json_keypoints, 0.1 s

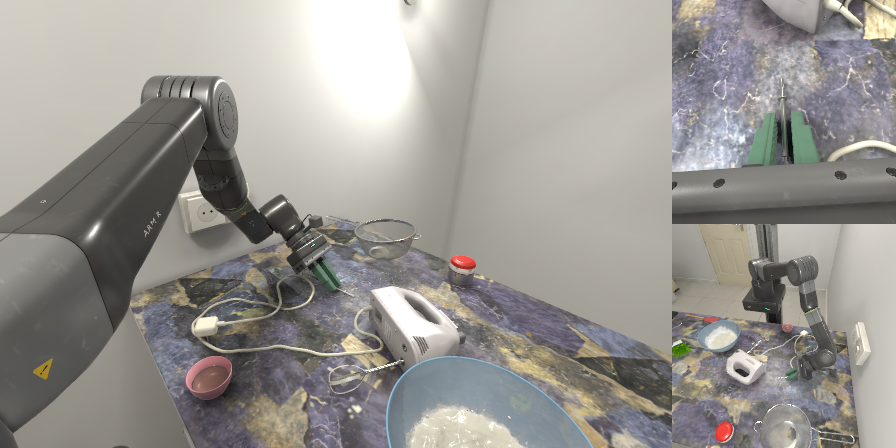R 616 287 16, 19 -70 -69, -96 -27 0, 14. Camera 192 -178 457, 62 67 -40, 74 -68 1
{"arm": {"points": [593.0, 370.7, 99.1, 632.0, 291.7, 16.0, 599.7, 282.7, 16.1]}}

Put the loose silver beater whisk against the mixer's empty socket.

{"arm": {"points": [592.8, 370.8, 99.4, 625.4, 290.1, 16.2, 606.1, 284.7, 16.2]}}
